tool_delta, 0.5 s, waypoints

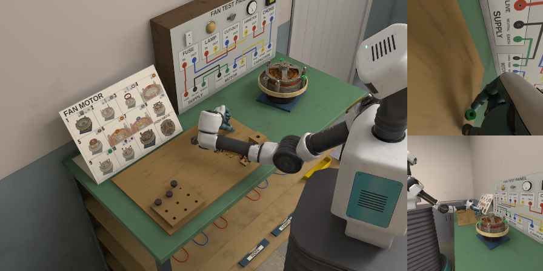R 60 1073 1241, 64 72 26, -37 0 93, 13, tips 15 28 124, 15 67 126, 6 43 70, -10 41 62, -22 39 56. Base. Camera 1098, -3 67 74, 100 4 0

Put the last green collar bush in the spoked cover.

R502500500500488500501t500500500i500499499m500500503r500500504l500500503
